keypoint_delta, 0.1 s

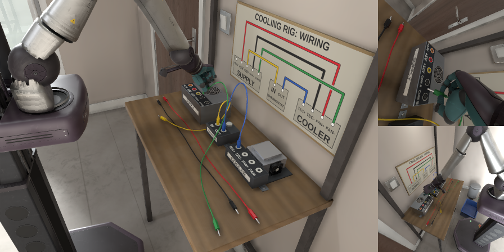R 78 531 976, 48 87 -9, 13 3 99, 1, tips 18 35 105, 19 56 107, 6 45 62, -10 43 55, -22 41 51. Base. Camera 660, 0 58 81, 100 0 0

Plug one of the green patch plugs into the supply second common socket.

R484502499541472496541472487t502516491i503485490m500500500r500500500l500500500 B500500500
